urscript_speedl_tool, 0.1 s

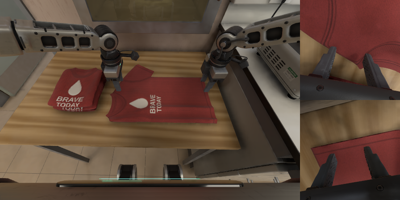R 247 421 368, 0 100 0, -1 0 -100, 50. L -137 421 372, 0 100 0, -1 0 -100, 50. Base. Head 0 56. Camera 1201, 0 83 56, 100 0 0

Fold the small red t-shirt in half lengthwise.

speedl(in_tool([0.000, 0.000, 0.059, 0.00, 0.00, 0.00]), a=5) # right
rq_move(138) # right
speedl(in_tool([0.000, -0.002, 0.059, 0.00, 0.00, 0.00]), a=5) # left
rq_move(139) # left
set_base([0.000, 0.000, 0.00])
set_head([0.00, 0.00])
